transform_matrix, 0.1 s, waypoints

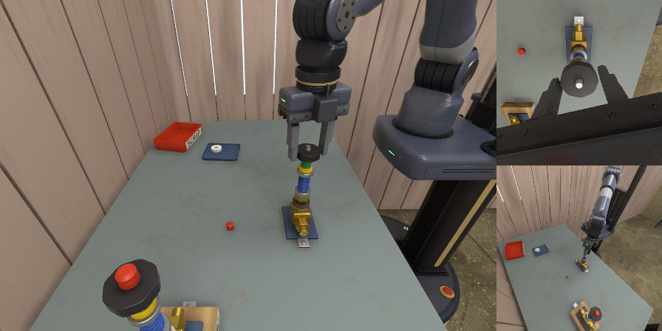R 469 303 199, -1 0 -100, -95 -31 1, 54. Base. Camera 567 712 444, 4 -83 -56, -100 -2 -3
matrix: 0.312 -0.950 -0.007 0.469 -0.950 -0.312 0.002 0.303 -0.004 0.006 -1.000 0.199; gripper: 0.054
base: 0.000 0.000 0.000

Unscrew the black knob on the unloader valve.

matrix: 0.317 -0.948 -0.006 0.470 -0.948 -0.317 0.002 0.303 -0.004 0.005 -1.000 0.199; gripper: 0.014
